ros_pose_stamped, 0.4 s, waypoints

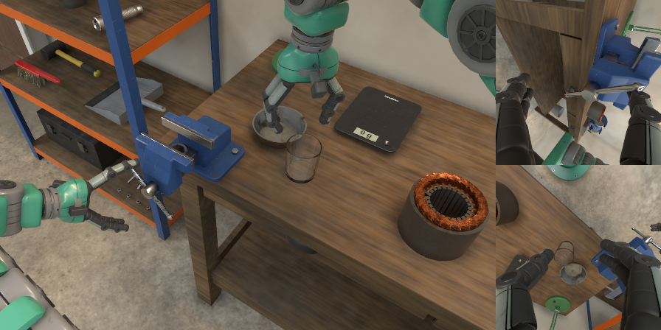R 561 -219 1162, 1 1 -100, 45 89 1, 66, tips 0 -44 146, 12 39 147, -12 39 147. L 783 47 919, -5 -88 -47, 17 -47 87, 126, tips 0 79 144, 12 -74 147, -12 -74 147. Camera 173 186 1648, 54 -41 -74, -60 -80 1
right_pose: {position: {x: 0.5608, y: -0.2188, z: 1.1618}, orientation: {x: 0.234, y: 0.972, z: 0.006, w: 0.003}}
right_gripper: {position: 0.0659}
right_thumb: {thumb_x: 0.0000, thumb_y: -0.0443, thumb_z: 0.1459}
right_index: {index_x: 0.0115, index_y: 0.0387, index_z: 0.1468}
right_middle: {middle_x: -0.0115, middle_y: 0.0387, middle_z: 0.1468}
left_pose: {position: {x: 0.7831, y: 0.0474, z: 0.9190}, orientation: {x: 0.855, y: 0.061, z: -0.063, w: 0.510}}
left_gripper: {position: 0.1261}
left_thumb: {thumb_x: 0.0000, thumb_y: 0.0794, thumb_z: 0.1435}
left_index: {index_x: 0.0115, index_y: -0.0741, index_z: 0.1465}
left_middle: {middle_x: -0.0115, middle_y: -0.0741, middle_z: 0.1465}

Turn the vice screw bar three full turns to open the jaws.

right_pose: {position: {x: 0.6351, y: -0.1786, z: 1.1322}, orientation: {x: 0.354, y: 0.935, z: 0.017, w: 0.011}}
right_gripper: {position: 0.0601}
right_thumb: {thumb_x: 0.0000, thumb_y: -0.0401, thumb_z: 0.1459}
right_index: {index_x: 0.0115, index_y: 0.0379, index_z: 0.1468}
right_middle: {middle_x: -0.0115, middle_y: 0.0379, middle_z: 0.1468}
left_pose: {position: {x: 0.8026, y: 0.0552, z: 0.8373}, orientation: {x: 0.853, y: 0.067, z: -0.064, w: 0.514}}
left_thumb: {thumb_x: 0.0000, thumb_y: 0.0795, thumb_z: 0.1431}
